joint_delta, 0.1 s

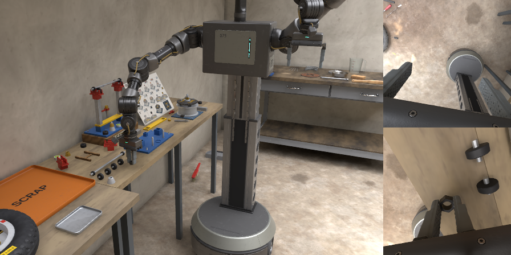R joints 67 30 -105 51 -57 1 126, 576 -377 35, 0 0 -100, -21 -98 0, 21. L joints -26 140 38 112 -72 40 146, 449 373 540, 0 0 -100, 0 -100 0, 110. Torso joints 901. Base. Camera 1885 479 785, -87 -36 -35, -38 93 0

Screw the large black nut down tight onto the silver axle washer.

R550549520605445480524479 L501500500501500500500500 B500500500
